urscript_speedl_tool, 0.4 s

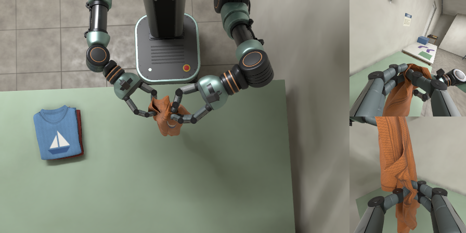R -61 874 75, 73 17 -66, -67 0 -74, 0, tips 0 -3 141, 12 8 144, -12 8 144. L 4 733 58, -85 30 -43, -49 -18 85, 0, tips 0 4 142, 12 -8 145, -12 -9 145. Base. Camera 1215, 1 100 6, 100 -1 0

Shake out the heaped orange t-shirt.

speedl(in_tool([0.030, 0.015, -0.044, 0.22, -0.13, -0.24]), a=5) # right
rq_move(255) # right
set_thumb([0.000, 0.000, 0.000]) # right
set_index([0.000, 0.000, 0.000]) # right
set_middle([0.000, 0.000, 0.000]) # right
speedl(in_tool([-0.010, 0.008, -0.024, -0.07, -0.14, 0.28]), a=5) # left
rq_move(255) # left
set_thumb([0.000, 0.000, 0.000]) # left
set_index([0.000, 0.000, 0.000]) # left
set_middle([0.000, 0.000, 0.000]) # left
set_base([0.000, 0.000, 0.000])
